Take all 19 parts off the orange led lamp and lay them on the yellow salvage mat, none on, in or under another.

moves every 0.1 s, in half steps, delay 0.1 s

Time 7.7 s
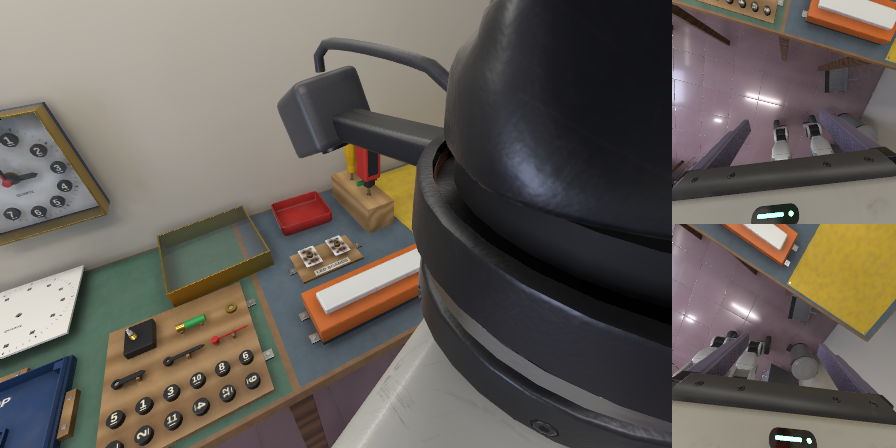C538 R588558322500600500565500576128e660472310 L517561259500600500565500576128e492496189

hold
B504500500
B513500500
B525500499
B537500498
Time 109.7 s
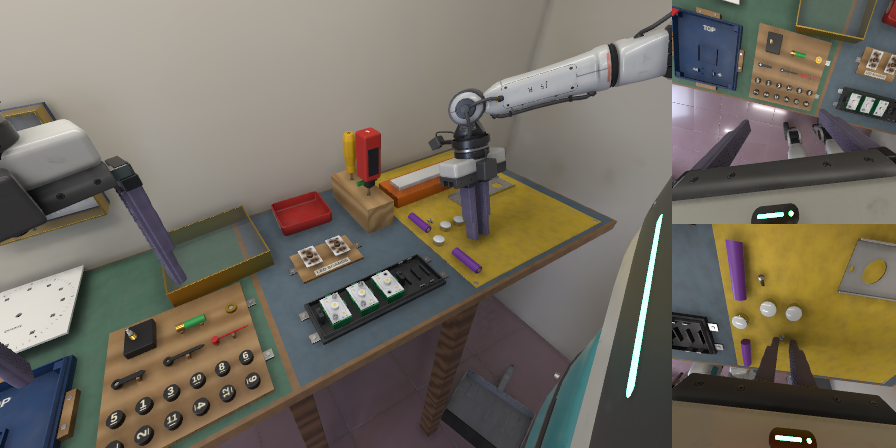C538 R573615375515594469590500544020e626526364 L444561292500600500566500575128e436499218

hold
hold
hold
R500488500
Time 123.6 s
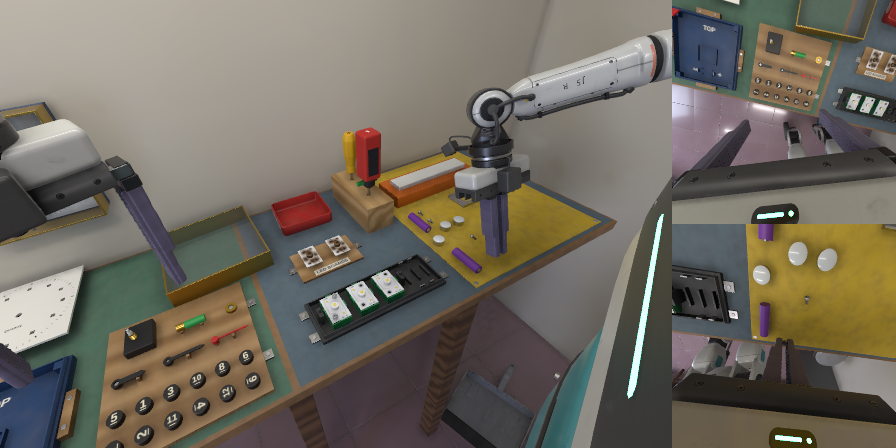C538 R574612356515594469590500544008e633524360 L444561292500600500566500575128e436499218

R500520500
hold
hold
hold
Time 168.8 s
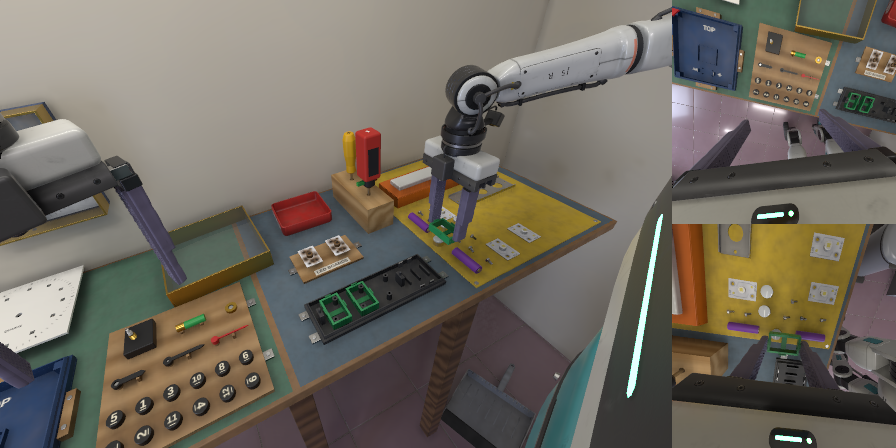C538 R557605373500600499545500411060e632522361 L444561292500600500566500575128e436499218

R580508562
R575508560
R568506555
R551504541
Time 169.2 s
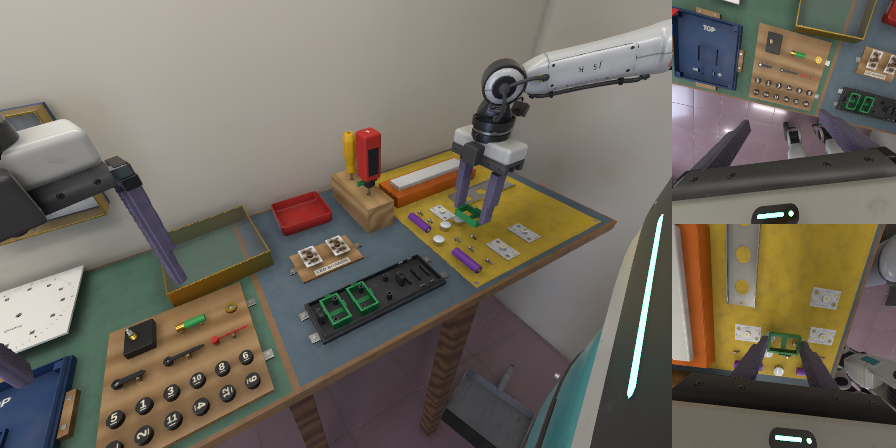C538 R576607388500600499545499411060e641521355 L444561292500600500566500575128e436499218

R531504524
R515502510
R504500503502500499500
hold
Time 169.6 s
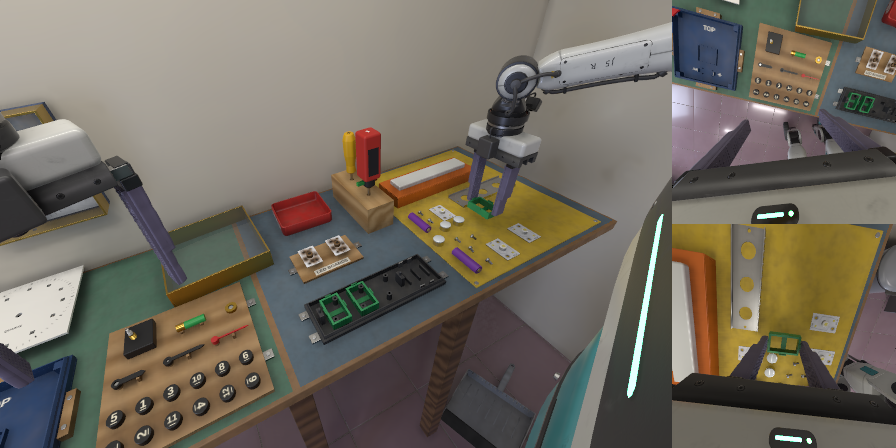C538 R580607391500600500545500411060e642520353 L444561292500600500566500575128e436499218

hold
R500514500
R500530500
R498534501
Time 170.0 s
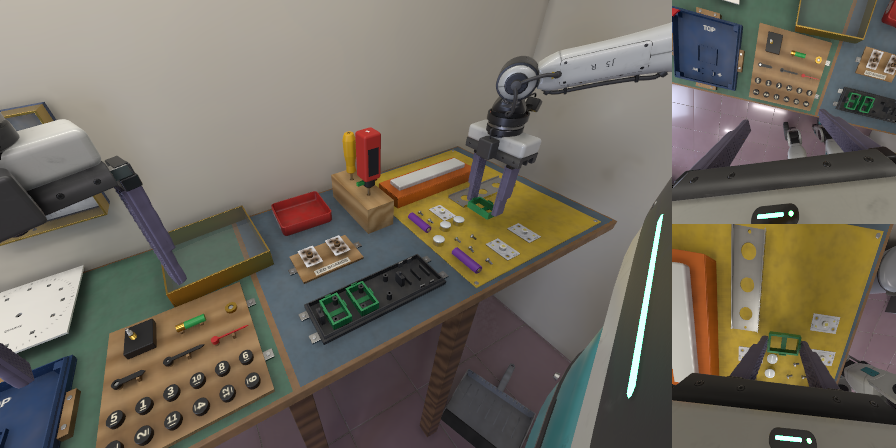C538 R580609391500600500545500411060e641521354 L444561292500600500566500575128e436499218

R500530500500500500514
R500518500
R500506500
hold
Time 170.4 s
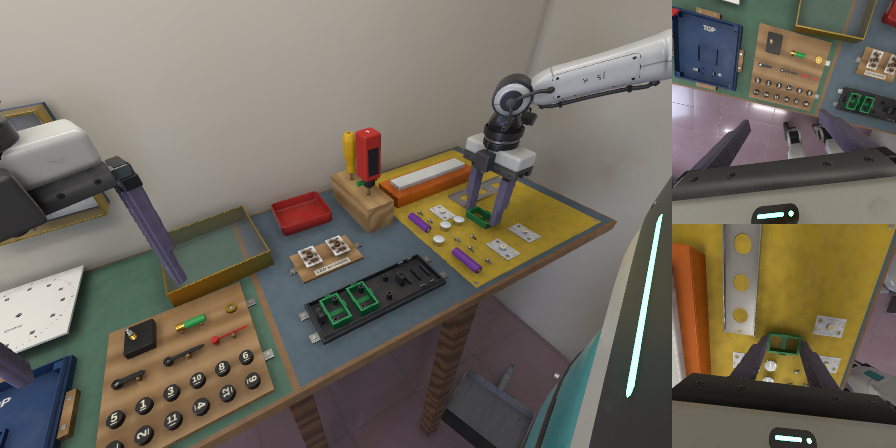C538 R580614391500600500545500411060e640521355 L444561292500600500566500575128e436499218

hold
hold
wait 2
R500488500
R496476497
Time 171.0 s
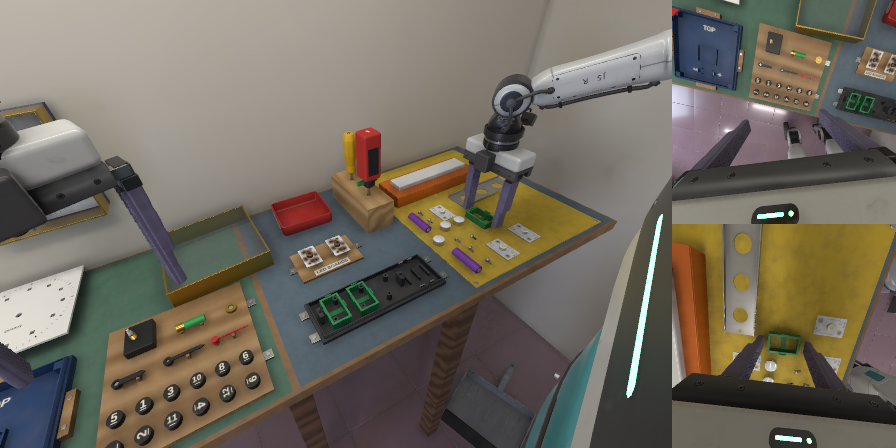C538 R580614391500600500545500411074e641521354 L444561292500600500566500575128e436499218

R478462484
R459456470
R438468456
R423488444
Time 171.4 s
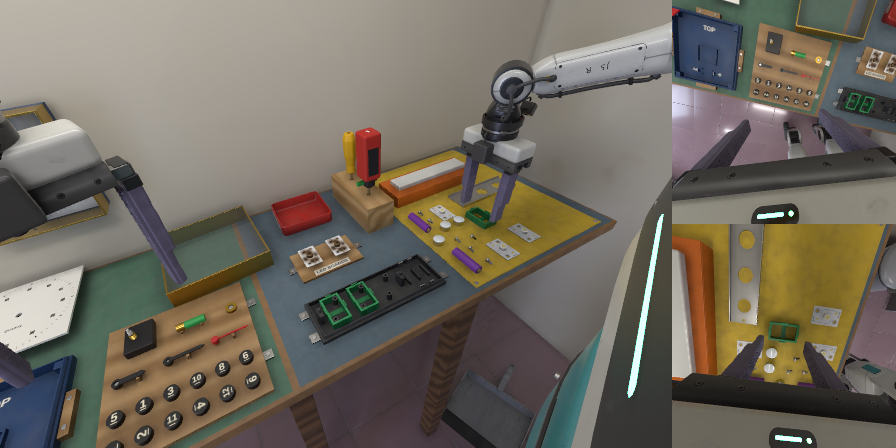C538 R572606385500600500545500411074e639521356 L445561292500600500566500575128e436499218

R414498437
R414500437e441504538 Le500498500
R414502437e435500539
R415500438
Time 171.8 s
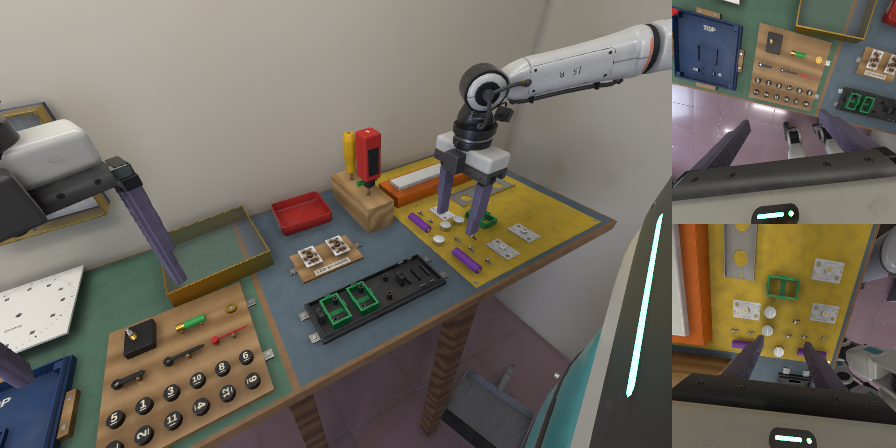C538 R555605373501600501545500411074e626522364 L444561292500600500566500575128e436499218

R417500438
R415500438
R414500437
R414500437
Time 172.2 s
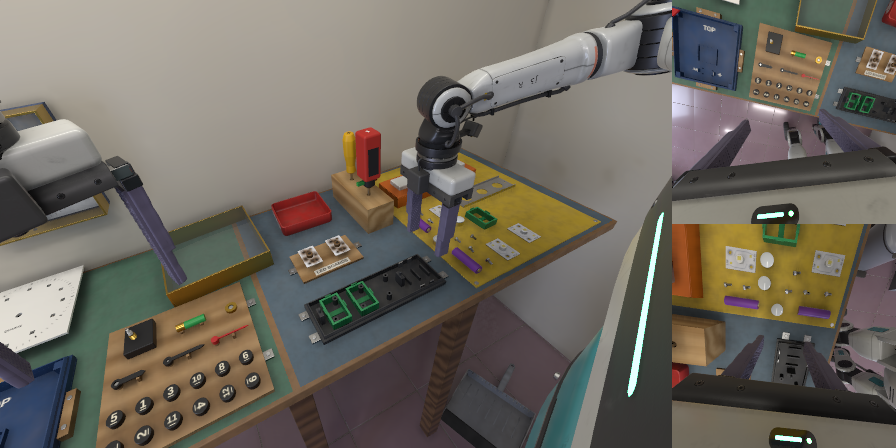C538 R534605357501600500545500411074e606525371 L445561292500600500566500575128e436499218

R415500438e402508511
R415500438e401504505
R421500440e403508497
R428500445e414510491
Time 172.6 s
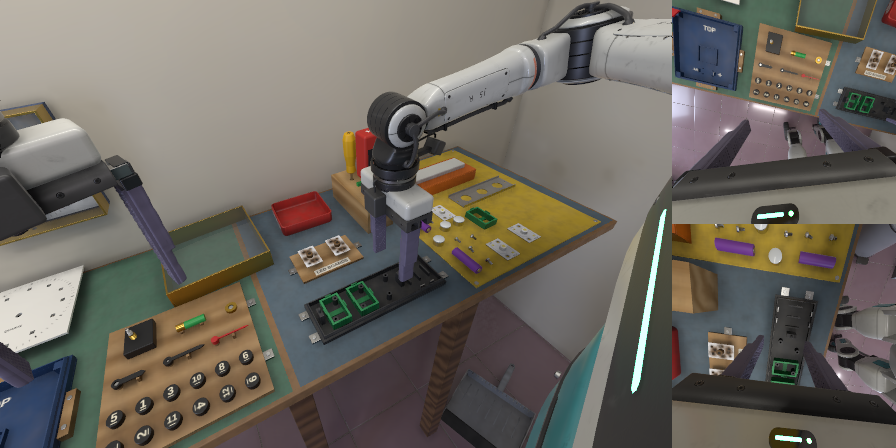C538 R518605345501600500545500411074e584527372 L445561292500600500566500575128e436499218

R445500461e439504492
R467500477e465502494
R485500490e485500497
hold
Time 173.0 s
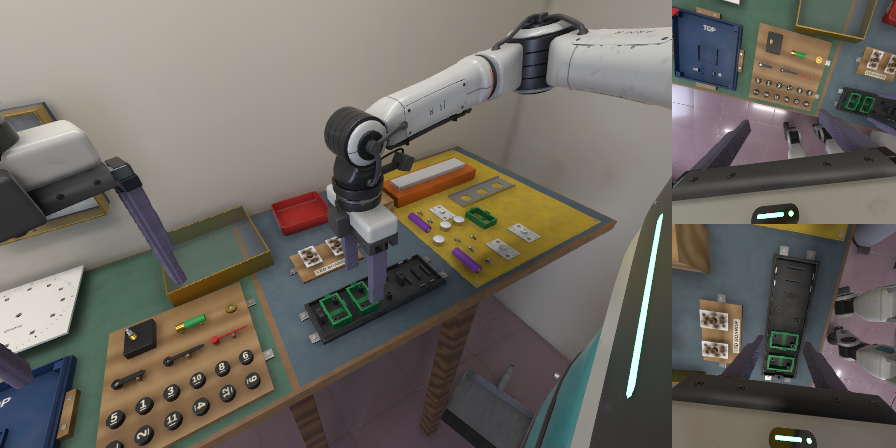C538 R507605338501600500545500411074e573527371 L444561292500600500566500575128e436499218

hold
hold
R498516501
R498534501
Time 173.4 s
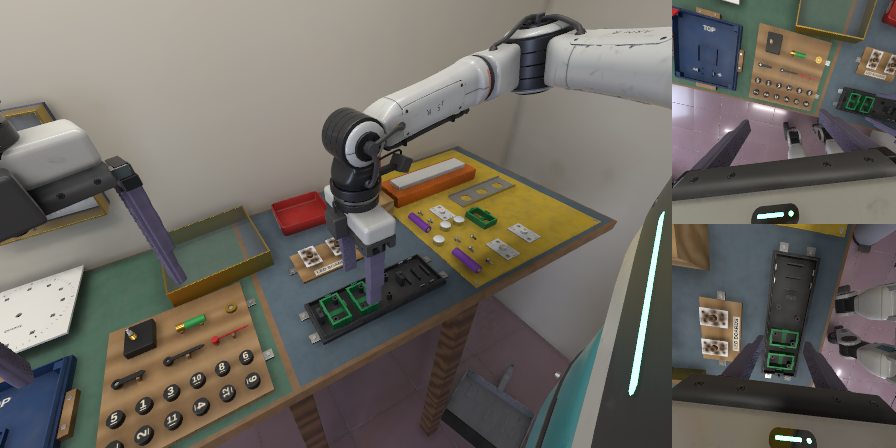C538 R507606338500600500545500411074e573528371 L444561292500600500566500575128e436499218

R500542500
R500536500
R502522499
hold
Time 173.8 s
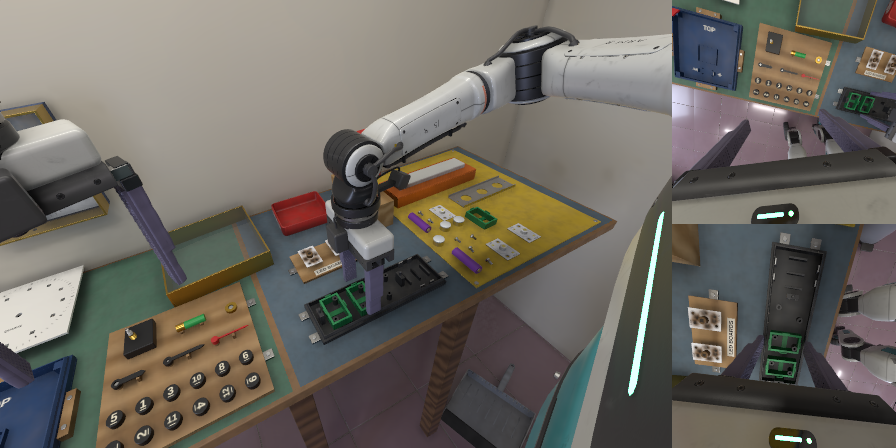C538 R507614338501600500545500411074e573531370 L444561292500600500566500575128e436499218

hold
R500500500498500501470
hold
hold
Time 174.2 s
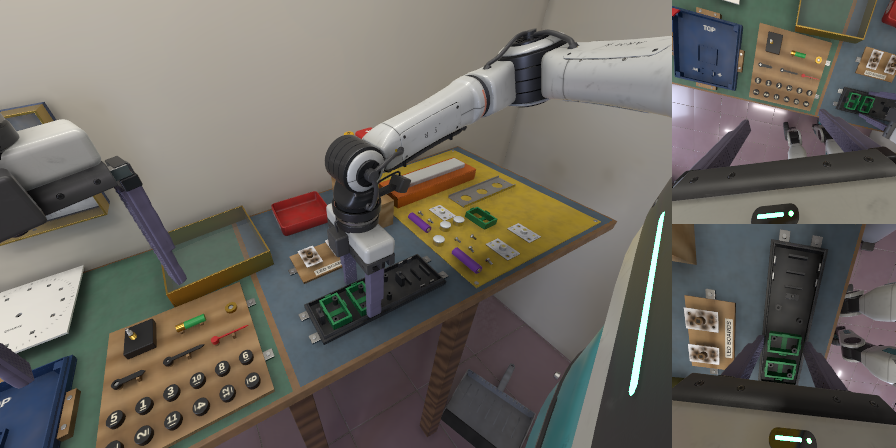C538 R507614338500600499545500411061e573532370 L444561292500600500566500575128e436499218

hold
hold
hold
R500486500
R500472500
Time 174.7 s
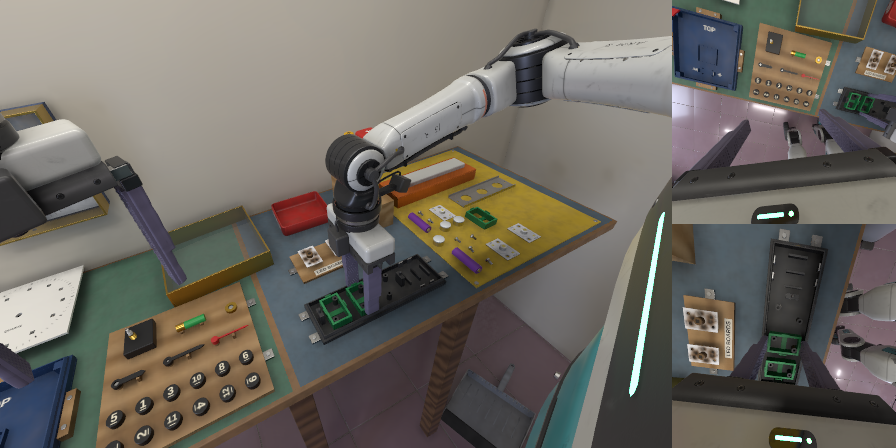C538 R507613338500600499545499411060e574531370 L444561292500600500566500575128e436499218

R500460500
R502454504
R522456516
R545466530
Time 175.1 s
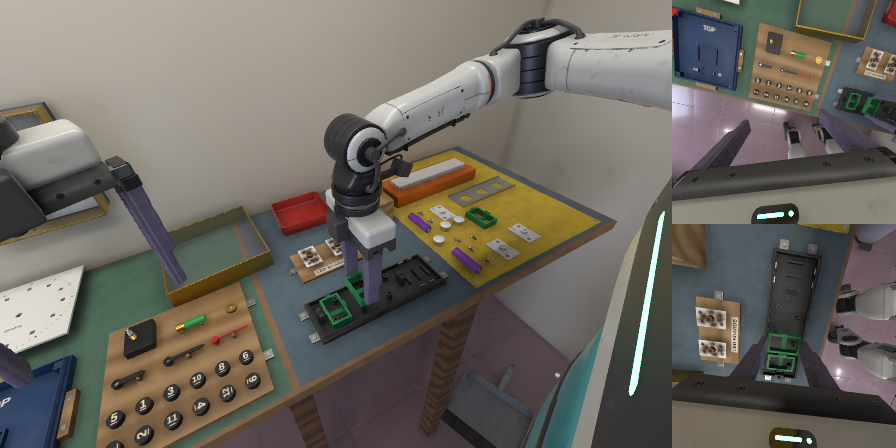C538 R508605338500600500545500411060e577527371 L444561292500600500566500575128e436499218

R568482548
R583498558
R586506561
R586508561502500499500
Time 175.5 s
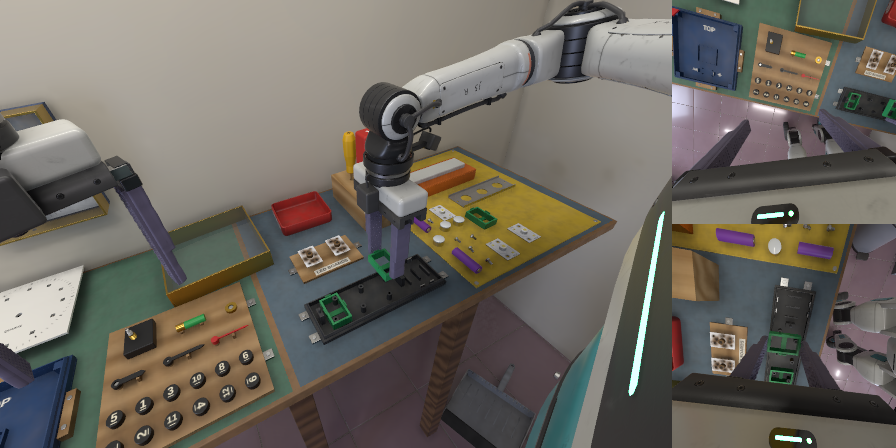C538 R523602349499600499545500411060e598525372 L445561292500600500566500575128e436499218

R587506562
R589506561
R586506561
R586508561
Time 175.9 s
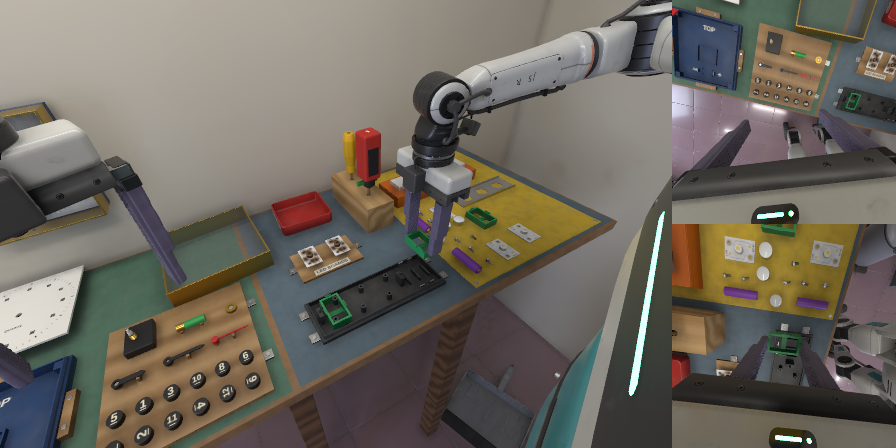C538 R545603364499600500545500411060e620524367 L445561292500600500566500575128e436499218

R587508562
R587506562
R586506561
R586506561
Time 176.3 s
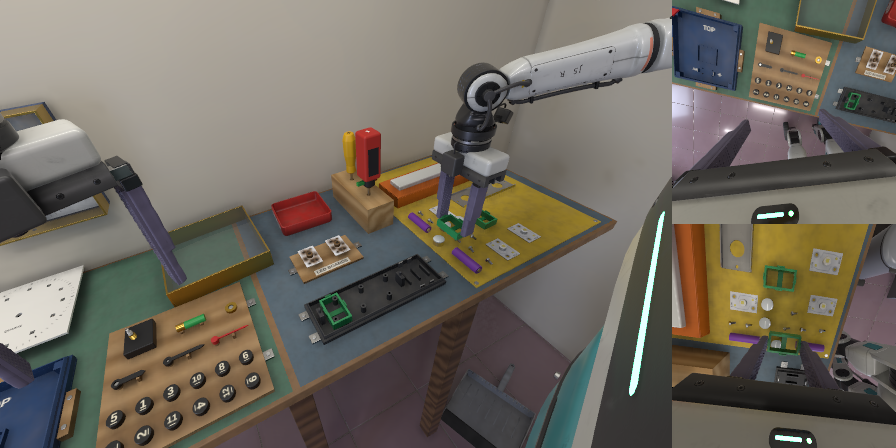C538 R565605378499600500545500411060e636521358 L445561292500600500566500575128e436499218

R587506562
R586506561
R583506558e532498474
R576506553e524500481
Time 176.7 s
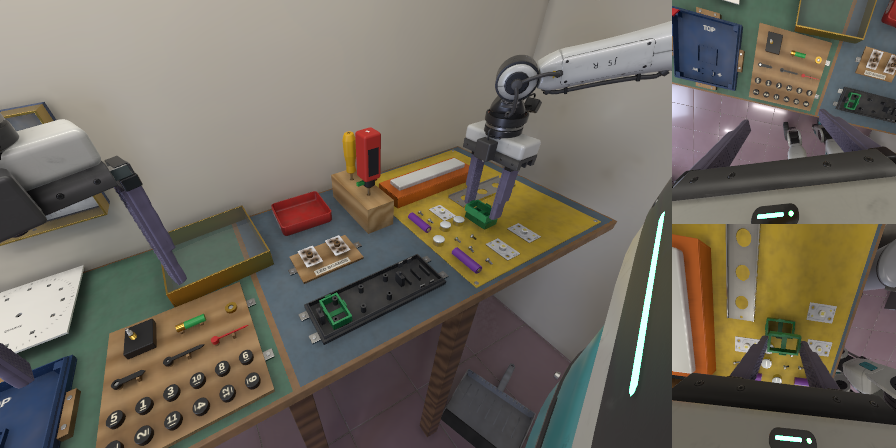C538 R581606390499600500545500411060e645520351 L444561292500600500566500575128e436499218

R556504541e514500488
R534502525e509498495
R517500511e504500498
Re503500501
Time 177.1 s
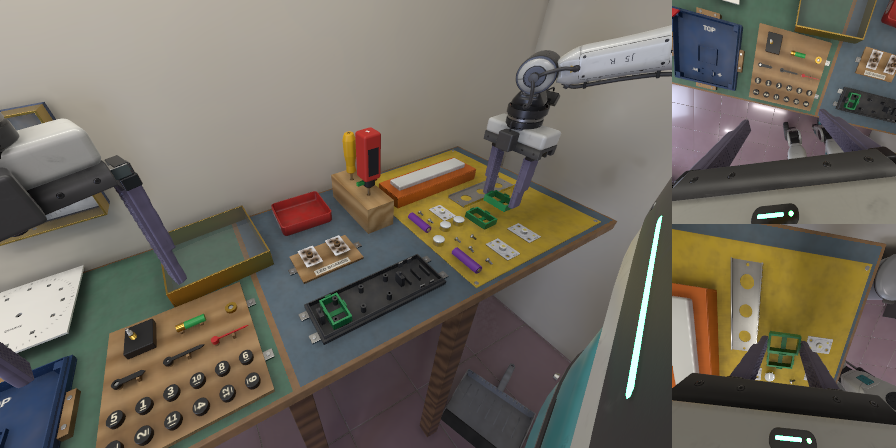C538 R592607397500600500545500411060e647519349 L444561292500600500566500575128e436499218

R500500500
hold
hold
hold
R500514500
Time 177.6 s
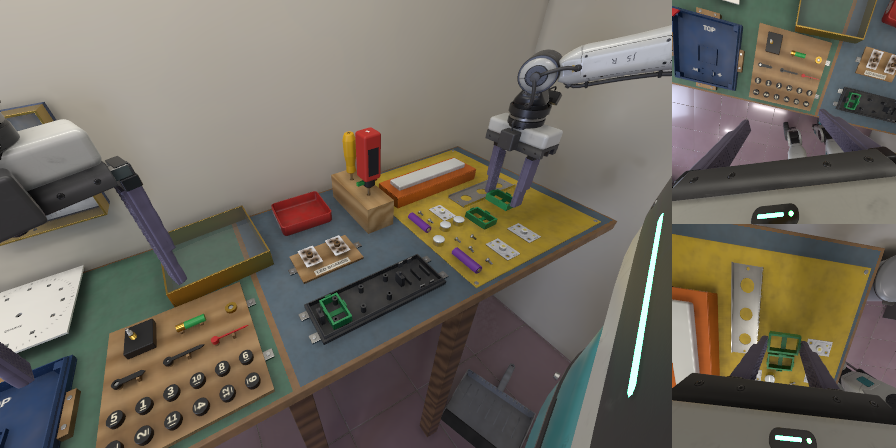C538 R593607397500600500545500411060e647519349 L444561292500600500566500575128e436499218

R500530500
R500534500
R500530500500500500514
R500518500
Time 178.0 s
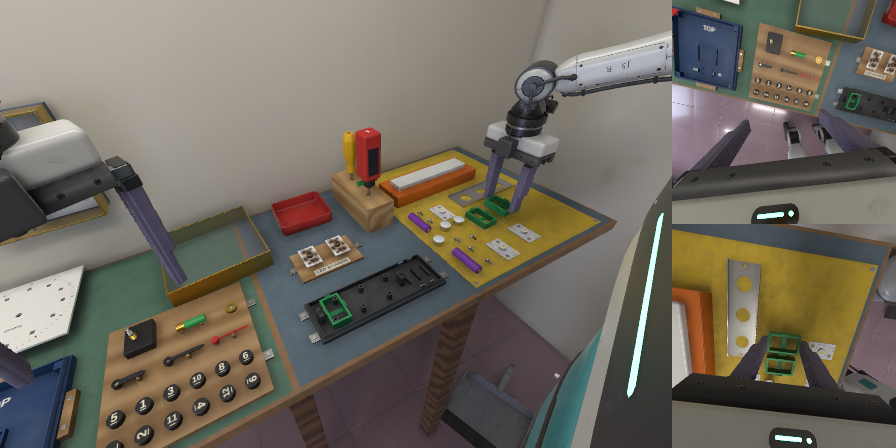C538 R593614397500600500545500411060e645520350 L444561292500600500566500575128e436499218

R500508500
hold
hold
hold
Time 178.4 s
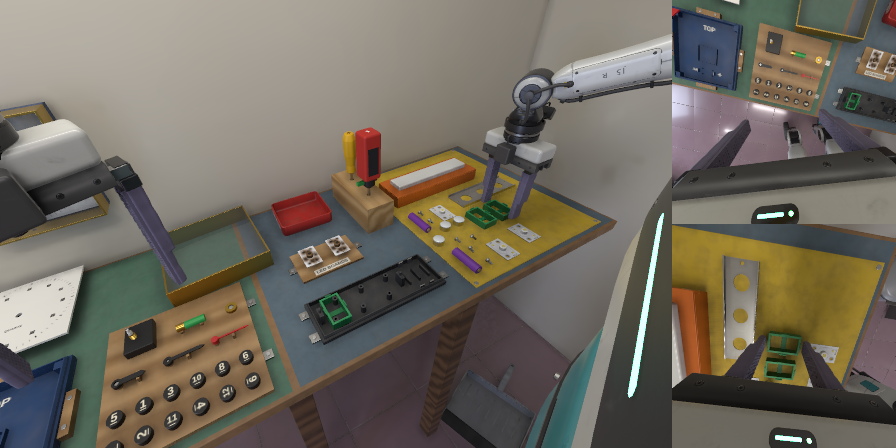C538 R592615397500600500545500411074e645520351 L444561292500600500566500575128e436499218

hold
hold
R500488500
R496476497
R478462484
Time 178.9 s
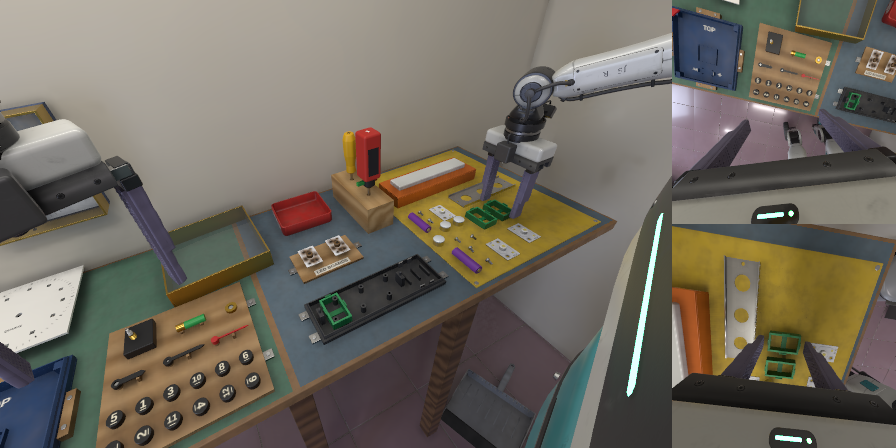C538 R592611397500600500545500411074e645520350 L444561292500600500566500575128e436499218

R455454470
R433468454
R416488445
R412500440
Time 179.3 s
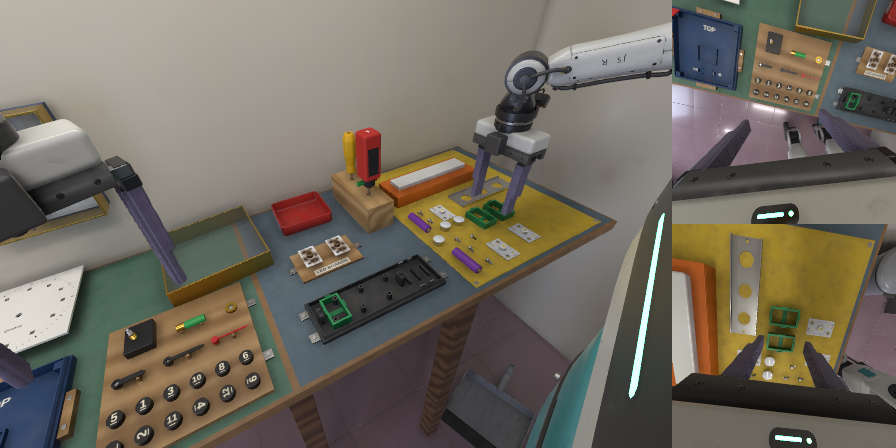C538 R578605388500600500545500411074e643520353 L444561292500600500566500575128e436499218

R411502439
R410500437
R409500440e438508544
R409500440e429504542
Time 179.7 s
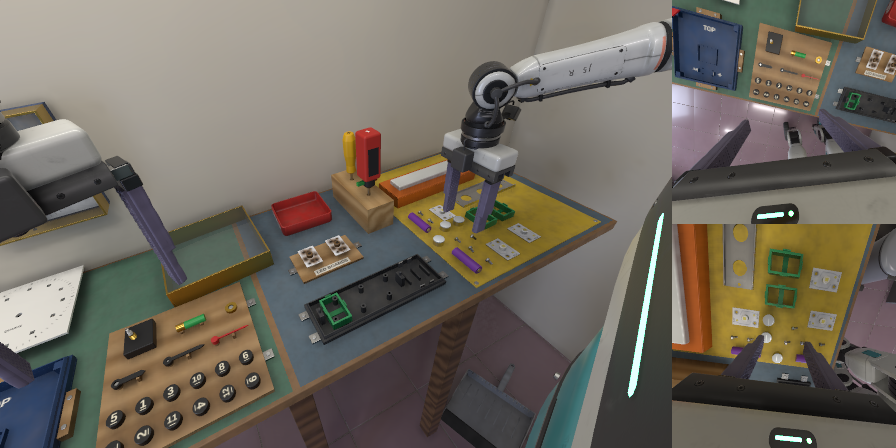C538 R558606374500600500545500411074e631522362 L445561292500600500566500575128e436499218

R409498440
R411500439
R411500439
R409500440
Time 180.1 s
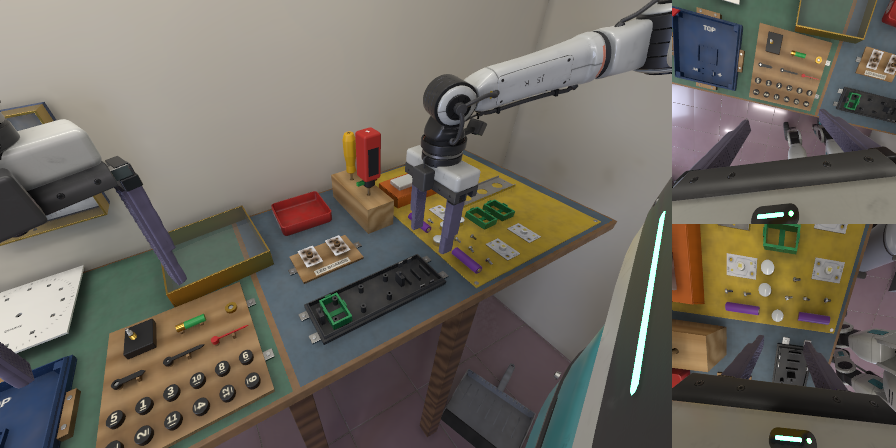C538 R536605359500600500545500411074e612524370 L444561292500600500566500575128e436499218

R409500440e399508519
R411500439e396502512
R411500439
R409500440
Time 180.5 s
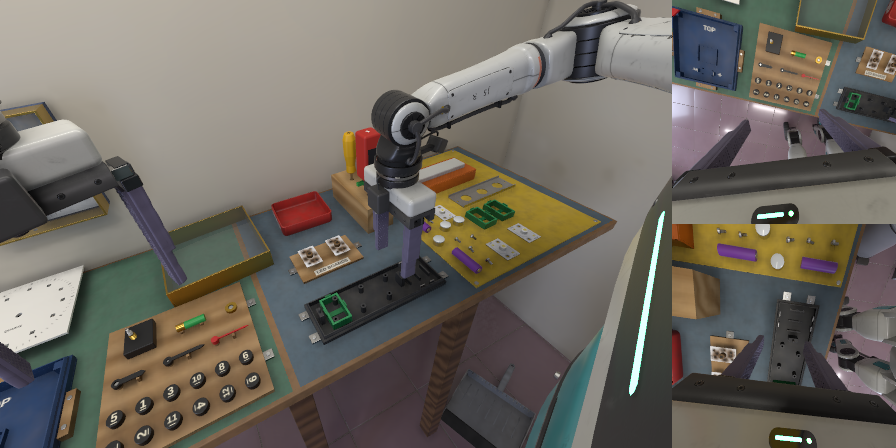C538 R519605347501600500545500411074e588526373 L444561292500600500566500575128e436499218

R410500441
R415500443
R422500446
R440500459
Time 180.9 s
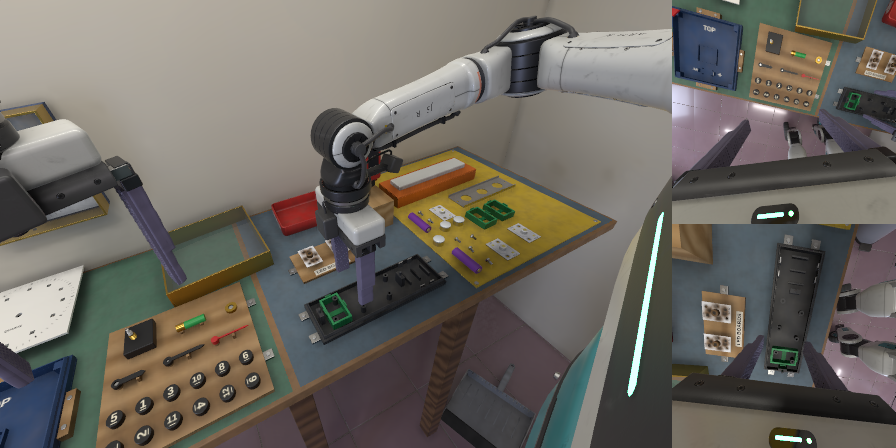C538 R500605335501600500545500411074e566528368 L444561292500600500566500575128e436499218

R464500474
R484500491
hold
R500500500
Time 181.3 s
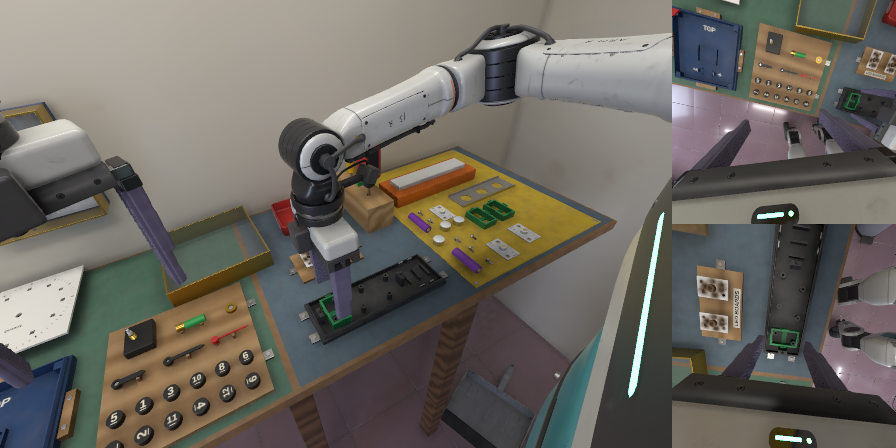C538 R495605332500600500545500411074e561529366 L445561292500600500566500575128e436499218

hold
R500502500
R500516500
R500532500
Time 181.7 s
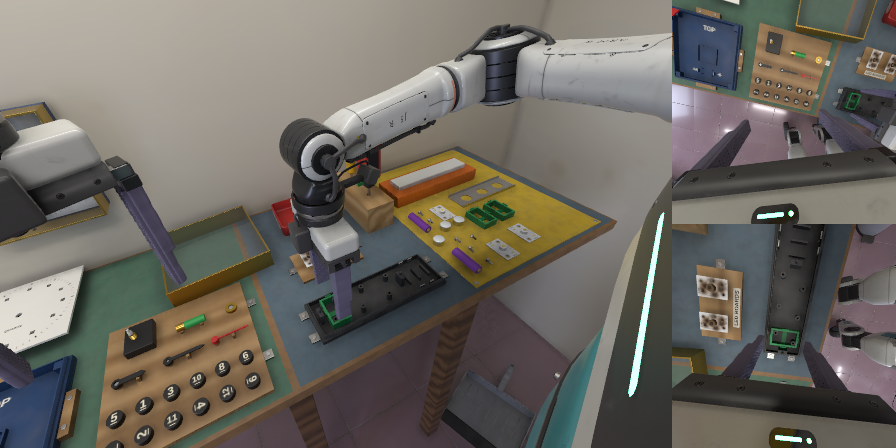C538 R495607331500600500545500411074e561530366 L444561292500600500566500575128e436499218

R500540500
R502536499
R500522500
hold
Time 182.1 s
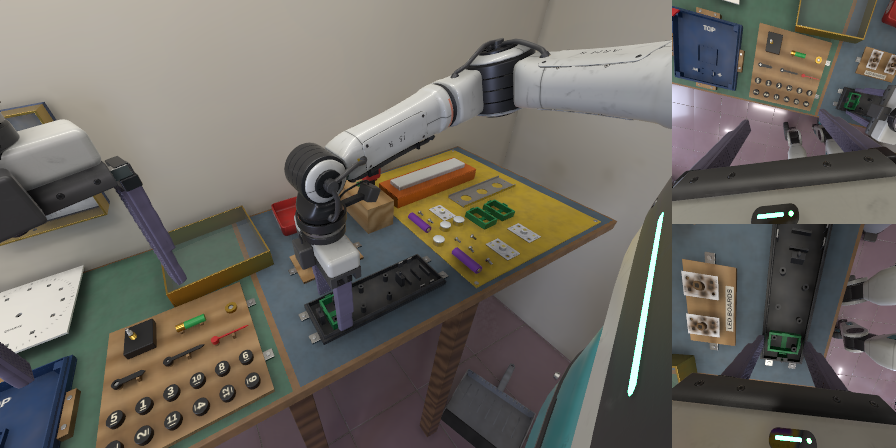C538 R495614331500600500545500411074e560533366 L444561292500600500566500575128e436499218

hold
R500500500500500500470
hold
hold
hold
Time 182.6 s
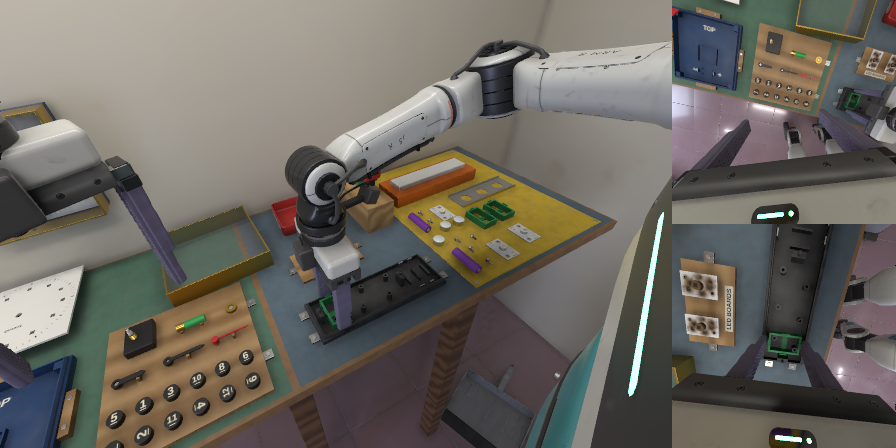C538 R495614331500600500545500411060e560533366 L444561292500600500566500575128e436499218

hold
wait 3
R501488502
R501472502
R500460500e500472504
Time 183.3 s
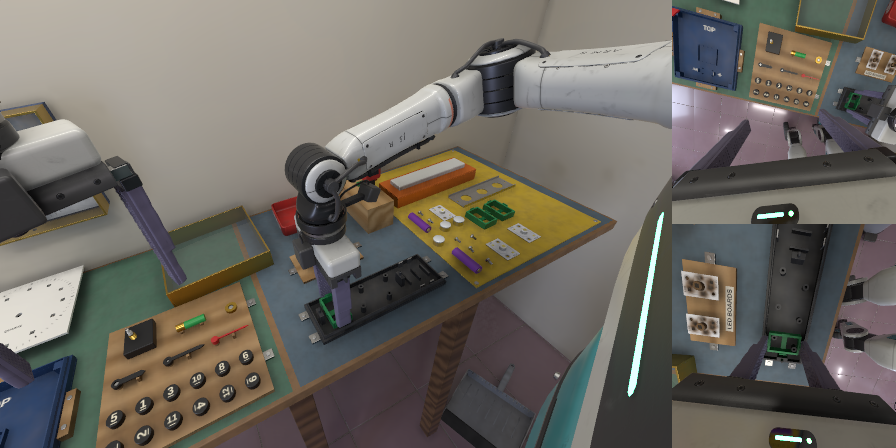C538 R495610331500600500545500411060e561532366 L444561292500600500566500575128e436499218

R504454503
R524456515
R548464531
R572480546
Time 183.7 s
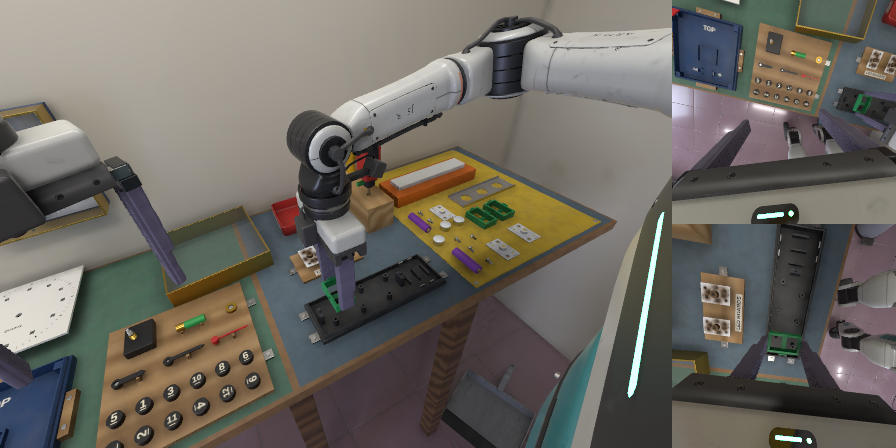C538 R502601336499600500545500411060e567526369 L444561292500600500566500575128e436499218

R586496556
R591506560
R593508560
R593506560
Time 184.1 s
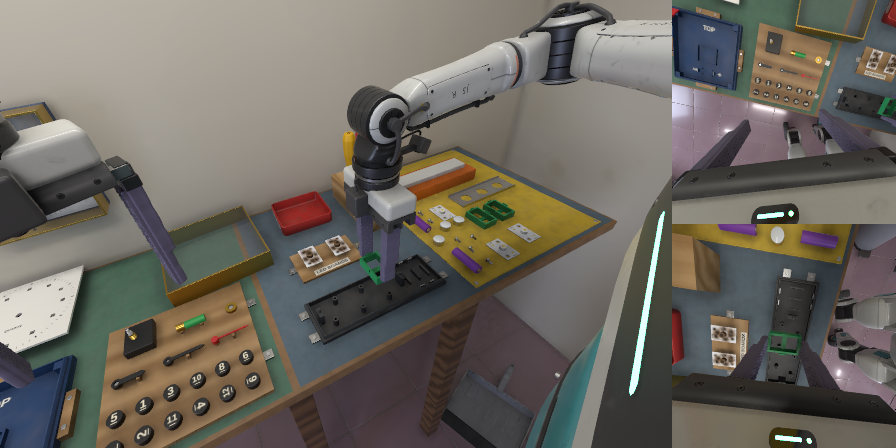C538 R520602348499600500545500411060e591525373 L444561292500600500566500575128e436499218

R591504560
R591506560
R591506560
R591506560
